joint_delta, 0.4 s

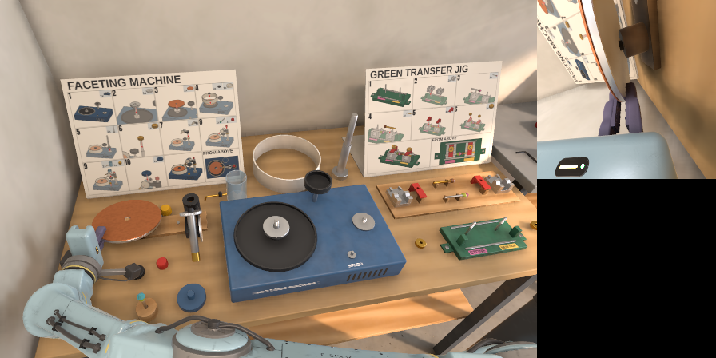R joints 12 85 -40 40 -64 68 4, 676 -466 57, -16 -96 -23, 5 22 -97, 8. Torso joints 477. Base. Camera 422 30 690, -16 -69 -71, -98 19 4

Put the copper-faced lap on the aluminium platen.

R480459496559496469518492
